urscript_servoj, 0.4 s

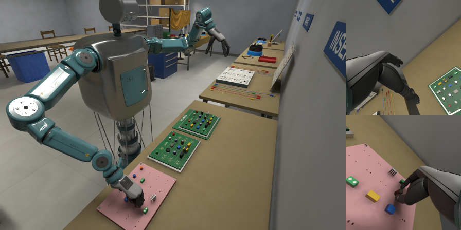R joints 39 73 -73 95 30 -25 58, 443 -436 26, 3 0 -100, 100 -1 3, 11, tips 15 28 124, 15 66 126, 7 43 74. L joints 78 60 -33 109 70 -105 34, 471 349 448, 0 0 -100, -100 0 0, 96, tips 15 12 123, 21 -106 124, 4 -106 125. Torso joints 386. Base. Camera 754 -714 682, -40 75 -53, 88 48 1
servoj([0.6773, 1.2804, -1.2691, 1.6565, 0.5231, -0.4431, 1.0137]) # right
rq_move(225) # right
set_thumb([0.015, 0.028, 0.124]) # right
set_index([0.015, 0.066, 0.126]) # right
set_middle([0.007, 0.043, 0.074]) # right
servoj([1.3664, 1.0428, -0.5691, 1.9019, 1.2147, -1.8322, 0.5906]) # left
rq_move(0) # left
set_thumb([0.015, 0.012, 0.123]) # left
set_index([0.021, -0.106, 0.124]) # left
set_middle([0.004, -0.106, 0.125]) # left
set_torso([0.386])
set_base([0.000, 0.000, 0.0000])

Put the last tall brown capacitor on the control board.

servoj([0.6723, 1.2737, -1.2662, 1.6511, 0.5124, -0.4433, 1.0201]) # right
rq_move(245) # right
set_thumb([0.015, 0.033, 0.124]) # right
set_index([0.016, 0.059, 0.126]) # right
set_base([0.000, 0.000, 0.0001])
